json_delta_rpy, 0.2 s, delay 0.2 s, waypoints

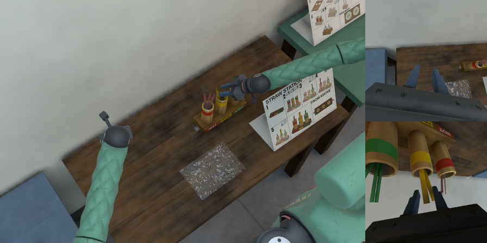R 786 -180 211, 63 43 -64, -57 82 0, 32. L 772 379 444, 52 -17 -84, -31 -95 0, 32. Base. Camera 27 617 1876, 39 -29 -87, -60 -80 0

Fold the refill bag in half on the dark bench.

{"right": {"position": {"x": -20.0, "y": -13.7, "z": 23.7}, "rotation": {"roll": 0.1, "pitch": 0.5, "yaw": -0.3}, "grip": 0.40}, "left": {"position": {"x": -0.1, "y": 0.4, "z": 0.0}, "grip": 0.40}, "base": {"forward": -0.1, "left": 0.0, "turn_left": 0.0}}
